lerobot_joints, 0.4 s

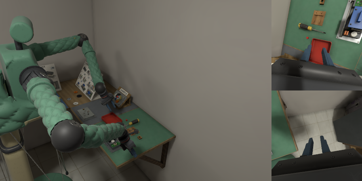R joints 45 100 -83 128 -142 57 54, 470 -651 175, 32 -33 -89, -7 -94 33, 25. L joints 96 15 -125 116 -133 50 31, 628 -131 173, 35 -29 -89, -93 -4 -36, 36. Torso joints 876. Base. Camera -127 -1397 1177, 54 68 -49, 80 -60 4
{"right_j1.pos": 45.4, "right_j2.pos": 99.7, "right_j3.pos": -82.6, "right_j4.pos": 128.1, "right_j5.pos": -142.1, "right_j6.pos": 57.0, "right_j7.pos": 53.7, "right_grip.pos": 22, "left_j1.pos": 95.6, "left_j2.pos": 14.8, "left_j3.pos": -124.7, "left_j4.pos": 115.9, "left_j5.pos": -133.2, "left_j6.pos": 49.7, "left_j7.pos": 31.4, "left_grip.pos": 32, "t1.pos": 876.5, "forward.pos": 0.0, "left.pos": 0.0, "turn_left.pos": 0.0}

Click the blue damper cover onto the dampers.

{"right_j1.pos": 45.4, "right_j2.pos": 99.7, "right_j3.pos": -82.6, "right_j4.pos": 127.9, "right_j5.pos": -142.0, "right_j6.pos": 56.9, "right_j7.pos": 53.6, "right_grip.pos": 22, "left_j1.pos": 97.2, "left_j2.pos": 17.6, "left_j3.pos": -127.1, "left_j4.pos": 116.3, "left_j5.pos": -136.7, "left_j6.pos": 51.6, "left_j7.pos": 30.9, "left_grip.pos": 32, "t1.pos": 876.4, "forward.pos": 0.1, "left.pos": 0.1, "turn_left.pos": 0.0}
